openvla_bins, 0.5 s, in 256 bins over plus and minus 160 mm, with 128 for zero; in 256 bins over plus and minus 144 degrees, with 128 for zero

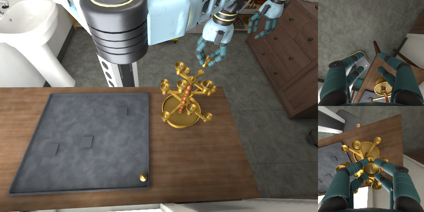R 169 -168 517, -5 52 85, 98 21 -7, 10, tips 18 -12 130, 19 14 130, -19 15 130, -19 -13 130. L 469 -354 700, -5 53 85, 41 79 -46, 32, tips 19 24 131, 19 -24 131, -19 -24 131, -19 24 131. Base. Camera 686, 5 -52 -85

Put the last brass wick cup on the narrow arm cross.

125 139 145 128 128 128 0 128 128 128 128 128 128 128 128 128 128 128 128 128 128 128 128 128 128 73 128 128 128 128 128 128 128 128 128 128 128 128 128 128 128
